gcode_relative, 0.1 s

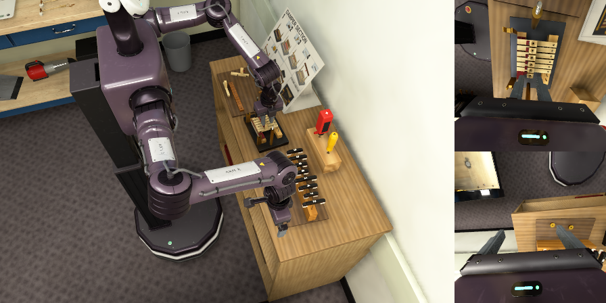R 362 -497 212, 0 0 -100, 0 100 0, 110. L 499 -47 113, 0 0 -100, 100 7 0, 25. Base. Camera 149 -869 1229, 11 54 -83, 96 -26 -4

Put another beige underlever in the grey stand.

T2 G91 G1 X-2.8 Y6.7 Z18.2 A0.1 B0.1 C0.0 S30.1
